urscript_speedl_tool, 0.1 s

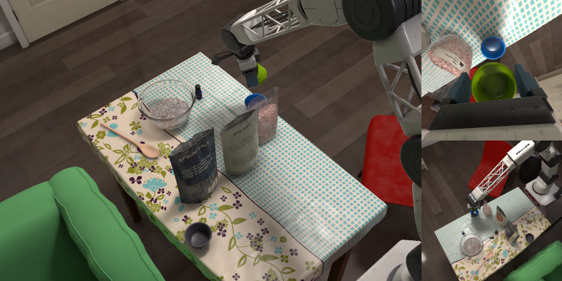R 44 1094 1192, 15 99 3, -21 0 98, 82. Camera 1284, -6 77 63, 100 8 0

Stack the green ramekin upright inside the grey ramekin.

speedl(in_tool([0.078, -0.128, -0.186, 0.01, 0.32, -0.04]), a=5)
rq_move(57)
